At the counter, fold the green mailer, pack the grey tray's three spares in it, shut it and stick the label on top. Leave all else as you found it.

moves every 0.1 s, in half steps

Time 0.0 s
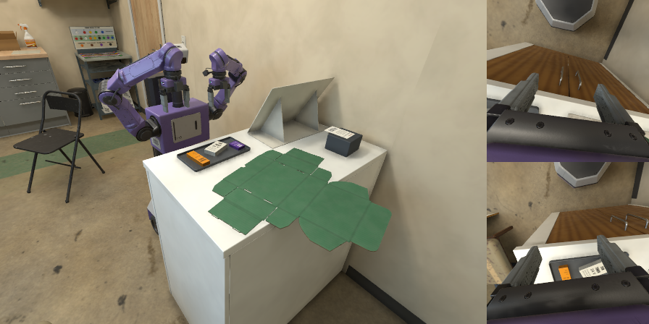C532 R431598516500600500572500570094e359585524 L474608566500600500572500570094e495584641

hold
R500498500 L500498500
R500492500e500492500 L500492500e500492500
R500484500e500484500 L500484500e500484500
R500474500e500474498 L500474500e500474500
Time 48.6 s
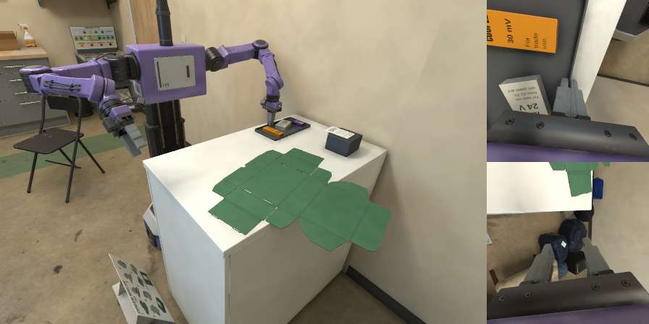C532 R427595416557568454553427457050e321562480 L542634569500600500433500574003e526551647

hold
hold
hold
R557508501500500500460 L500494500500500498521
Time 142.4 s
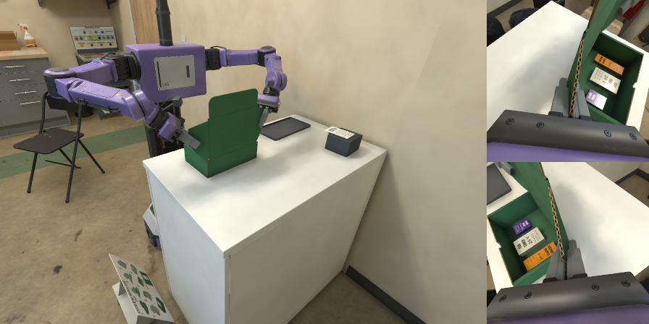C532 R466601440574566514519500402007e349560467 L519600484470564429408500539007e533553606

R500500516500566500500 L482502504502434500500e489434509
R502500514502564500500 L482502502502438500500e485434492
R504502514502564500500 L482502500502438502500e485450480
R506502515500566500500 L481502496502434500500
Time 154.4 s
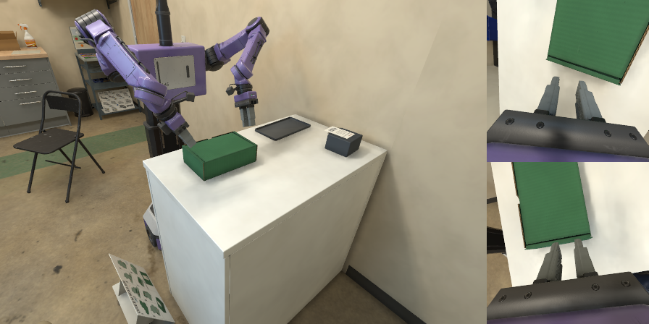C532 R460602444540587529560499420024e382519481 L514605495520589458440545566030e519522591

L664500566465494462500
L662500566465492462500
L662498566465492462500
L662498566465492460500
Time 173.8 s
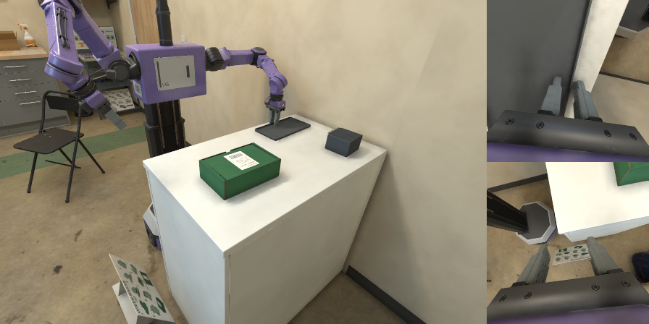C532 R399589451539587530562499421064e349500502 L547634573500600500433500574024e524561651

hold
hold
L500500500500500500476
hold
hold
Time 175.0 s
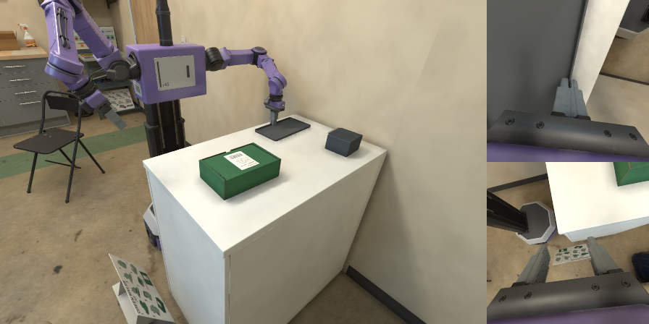C532 R399589451539587530562499422064e349500502 L546635571500600500433500574003e525560650

L435500448e521462455
L424500437
L419500434
L419498434
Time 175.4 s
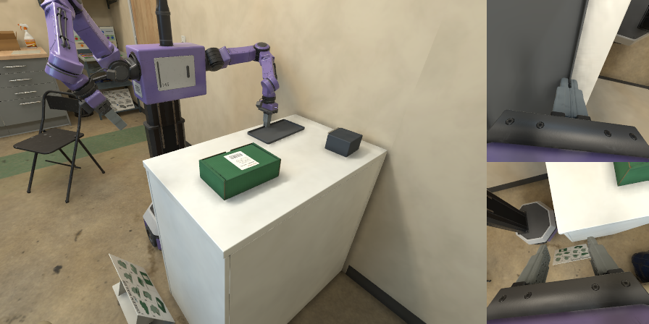C532 R399589451539587530562499422064e349500502 L535635562500600501433500574003e529553641

L419500434
L419498434
L419498434
L419498434
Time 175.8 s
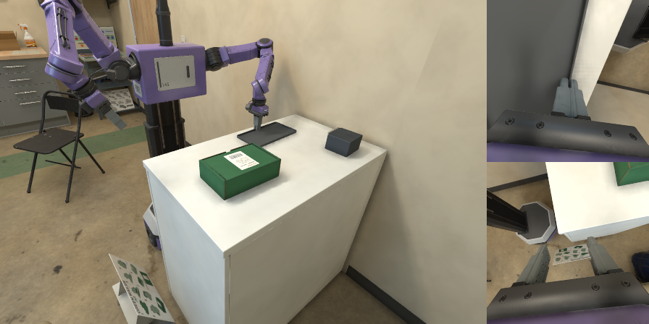C532 R399589451539587530562499421064e349500502 L522635551500600501433500574003e532547627

L419500434
L419500436
L419498436
L419498436
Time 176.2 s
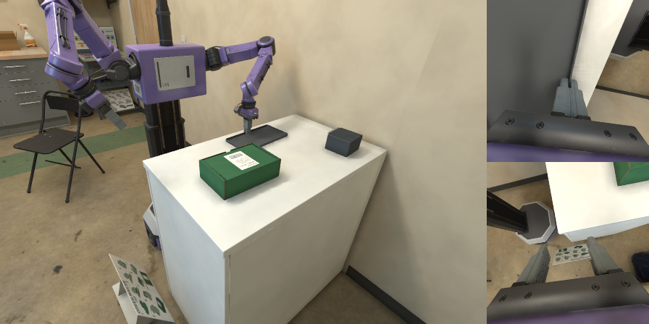C532 R399589451539587530562499421064e349500502 L509635540500600501433500574003e532544612

L419498434
L419498434
L419498434
L419498436
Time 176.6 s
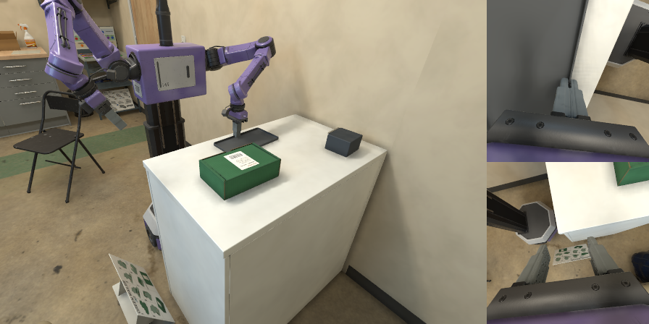C532 R399589451539587530562499421064e349500502 L496635529500600501433500574003e530543596

L419500436
L419500436
L419498436
L419498436
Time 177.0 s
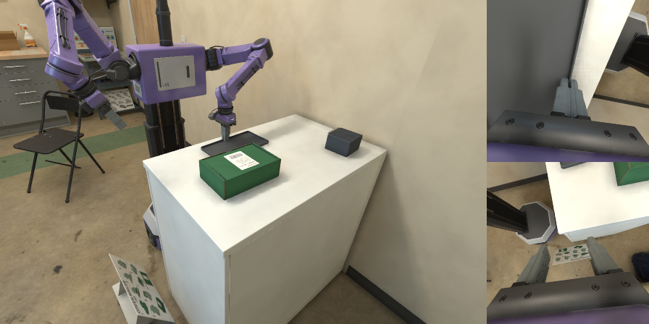C532 R399589451539587530562499421064e349500502 L483635518500600501433500574003e524543581

L419498436
L421500435
L421498435498502500500
L433498446
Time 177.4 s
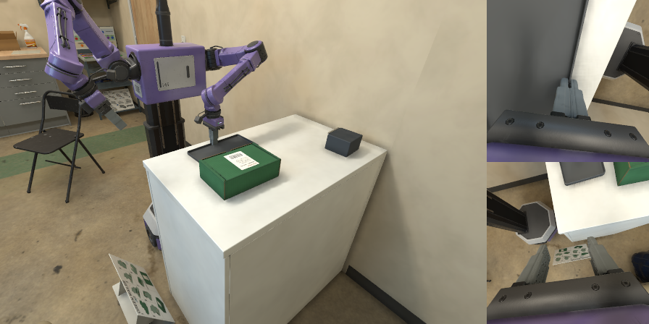C532 R399589451539587530562499421064e349500502 L471635507500600501433500574003e516545568

L446498458
L468500474
hold
hold
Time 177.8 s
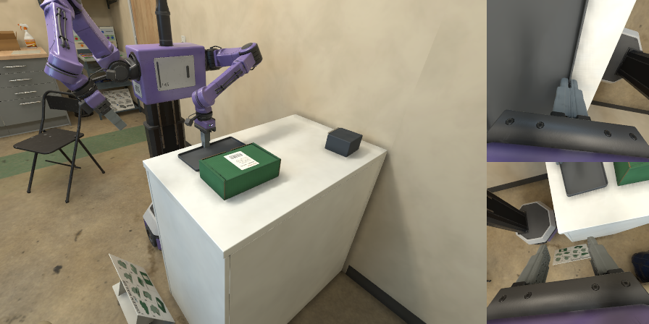C532 R399589451539587530562499421064e349500502 L464635501500600500433500574003e511547562

hold
hold
hold
R468544502506516497500e517500492 L500494500500500500521
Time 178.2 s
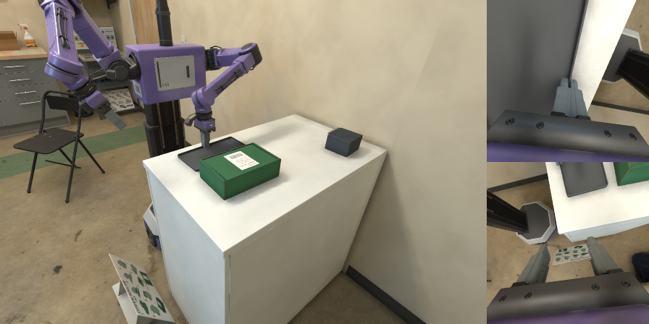C532 R399589451539587530562499421064e349500502 L464635501500600500433500574003e511547562

R434590502512534497500e527506476 L500482500
R405626500518548496500e513522458 L500446500
R395636497518552496500e481542446 L500408502
R395640499520554496500e452560440 L499376508496500502500
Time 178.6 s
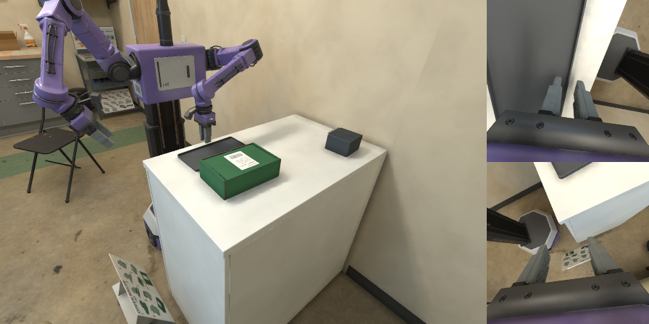C532 R385608450548583527540506409064e351503497 L464625501500600500433500574024e511543563

R398644503520556496500e438574437 L496360519494500503500
R406648504520558496500 L496354535488500503500
R416652505520558496500 L498352549483500506500
R426658505520560496500 L498352561479500507500
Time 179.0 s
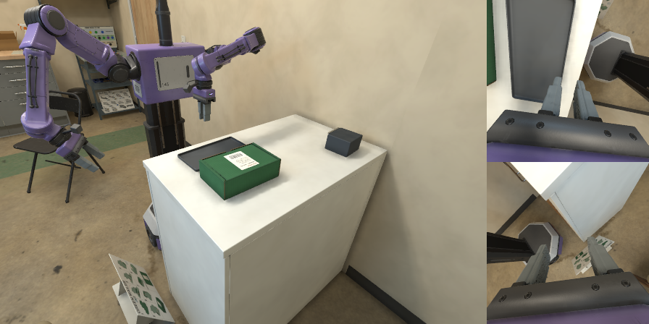C532 R371629450558579521514516402064e340516486 L463604505498600494433504574024e514531573

R434662506522562495500 L498352565477500507500
R440666508522564495500 L496352567477500507500
R446668507522566495500 L496350565477500507500
R451670508521566493500 L496350565477500507500
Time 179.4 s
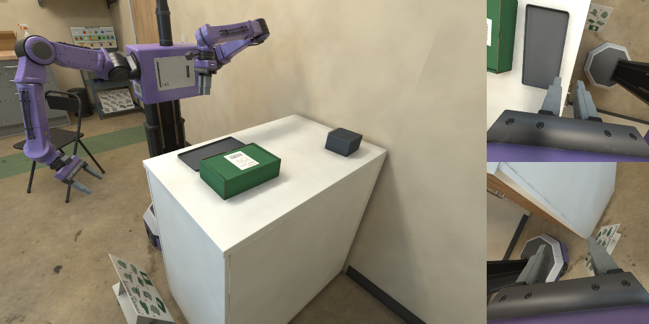C532 R360660451566575507476530408064e327538480 L462577517494597478433513573024e519523591

R455666508521564493500 L496354563479498507500
R459648507520556496500 L497372557481498506500
R458622501516548496500e408650598 L496390549485500506500
R457602497512544498500e420642613 L497406543487500506500
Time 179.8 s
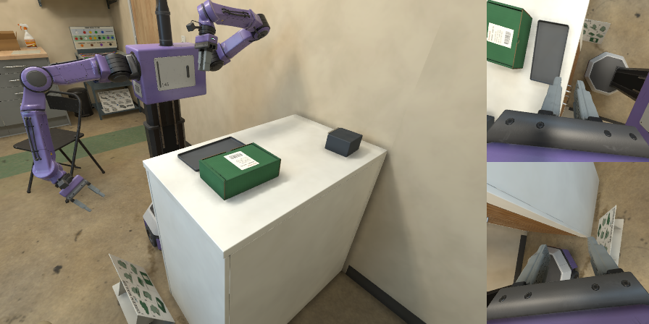C532 R353684453569572496451542423064e313565487 L461556526491594467432519571024e521520605

R457610495514546498500 L499402542485500506500
R456634500518554498500 L498384551483500506500
R466628504518548496500 L500390546482500504500
R483588506 L498426532
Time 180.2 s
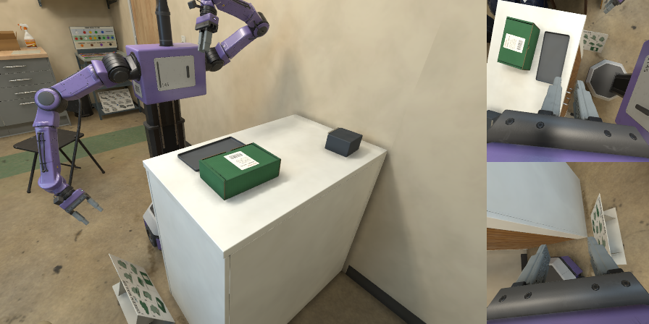C532 R346703453568572484434549443064e307590504 L461538533489590458431524569024e520518614

R494540503504514499500
L500492502
R498502498500502502500 L502498498
hold
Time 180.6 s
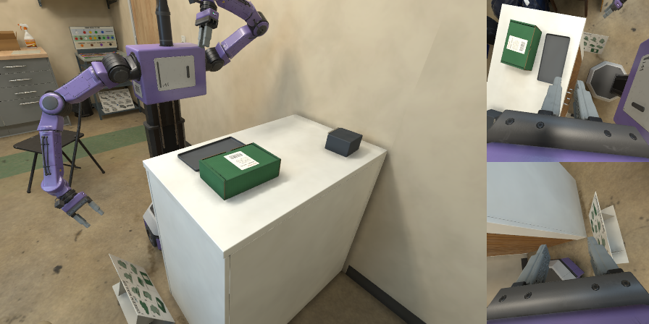C532 R346706453567572482432550446064e308595506 L461536534489590457431524569024e519517616

hold
hold
hold
R502502500 L502502500
R502506500 L502508500e503510496
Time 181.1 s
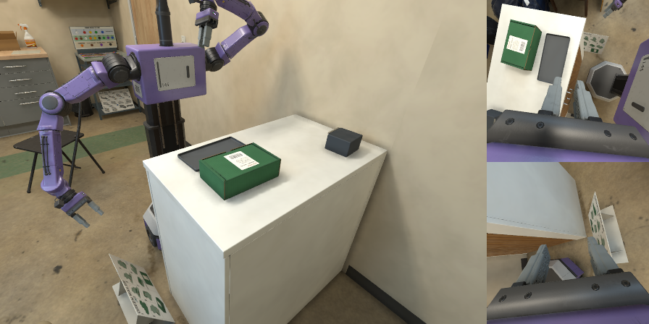C532 R346706453567572482432549446064e308594506 L461536534489590457431524569024e519517616

R500514500e500516500 L500516500e503520496
R500524500e500524500 L500524500e503528496
R500534500e500534500 L500534500e500536500
R500544500e500544500 L500544500e500544500
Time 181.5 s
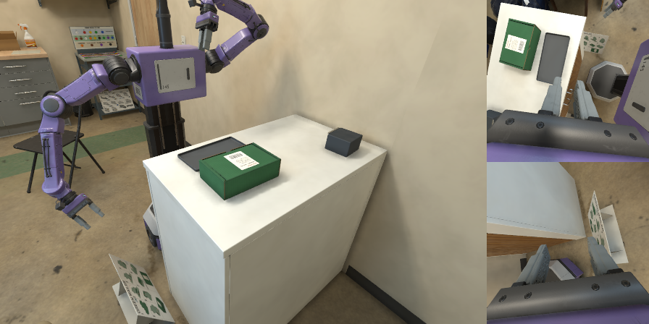C532 R346710453567572482432549446064e308598506 L461540534489590457431524569024e520521615

R500554500e500554500 L500554500e500552502
R500562500e502562502 L500562500e502558502
R500568500e506570503 L500568500e504562501
R500564500e504566501 L500564500e504560501
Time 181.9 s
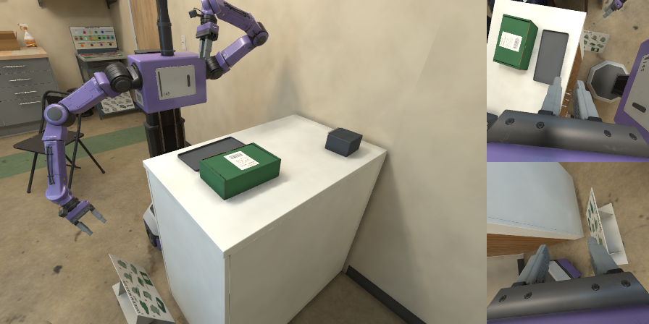C532 R346719453567572482432550446064e309608506 L461549534489590457431524569024e520530616

R500562502e504562501 L500562500e502558500
R500554500e500554500 L500554502e500554500
R500552500e500552500 L500552502e500554500
R500552500e500552500 L500552502e500554500
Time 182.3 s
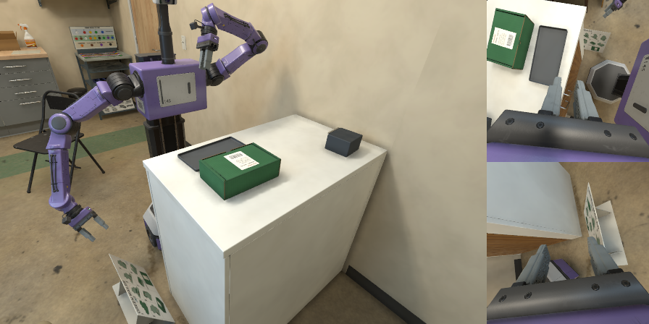C532 R346729453567572482432550446064e309618506 L461559534489590457431524569024e520540616

R500552500e500552500 L500552500e500554500
R500554500e500554500 L500554500e500554500
R500554500e500554500 L500554500e500554500
R500552500e500552500 L500552500e500554500
